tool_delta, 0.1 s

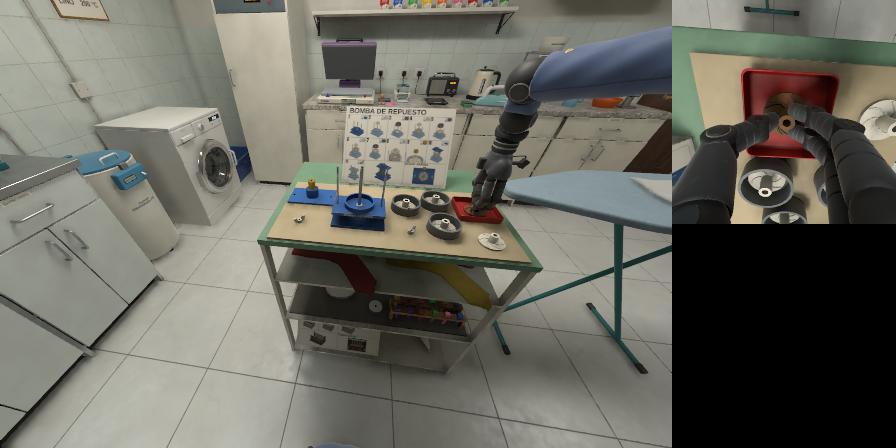R 472 419 625, 0 100 0, -14 0 -99, 9, tips 0 -17 176, 15 14 177, -15 16 178. Base. Camera 465, 0 63 78, 100 1 0

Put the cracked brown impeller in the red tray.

R500501501500500500497t500500500i500500500m500499499 B500500500
